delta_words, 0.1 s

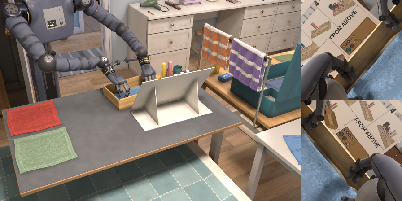R -130 948 1560, 17 95 -25, 76 -29 -58, 33, tips 15 23 124, 24 71 125, 6 71 125, -10 40 66, -21 39 60. L 13 948 1657, 17 95 -26, -25 29 92, 32, tips 15 -23 125, 23 -70 126, 6 -70 125, -10 -40 66, -22 -39 59. Base. Camera 1004, 2 53 85, 100 -3 0

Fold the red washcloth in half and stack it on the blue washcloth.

R left 1 up 9 away 1 tipaway 0 close 1t500500500i500500500m500500500r500500500l500500500 L left 1 up 9 away 1 tipaway 1 close 1t500500500i500499500m500499500r500500500l500499500 B500500500
